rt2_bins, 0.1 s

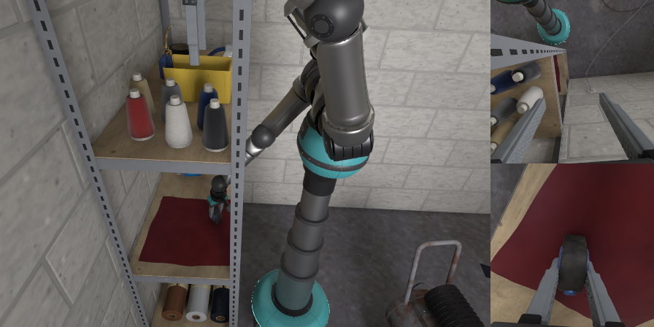R 371 -209 41, 12 -20 -97, 83 55 -1, 32. L 344 179 895, 0 0 -100, 0 100 0, 80. Camera 246 769 1079, 0 -80 -61, -100 -3 4

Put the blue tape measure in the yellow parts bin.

0 127 128 131 128 128 128 255 128 128 128 128 128 128 0
